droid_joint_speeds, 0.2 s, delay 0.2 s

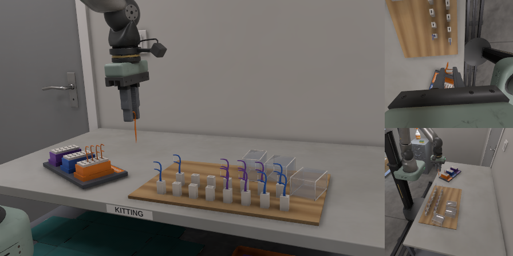R joints 23 5 0 122 0 53 66, 392 -146 188, 1 -1 -100, -100 -3 -1, 19. Torso joints 521. Base. Camera -343 -639 359, 88 41 -23, 41 -91 -5

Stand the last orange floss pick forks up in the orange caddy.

[-0.34, -0.08, 0.35, 0.12, -0.05, -0.04, -1.17, 0.85, 0.000, 0.000, 0.000, 0.00]
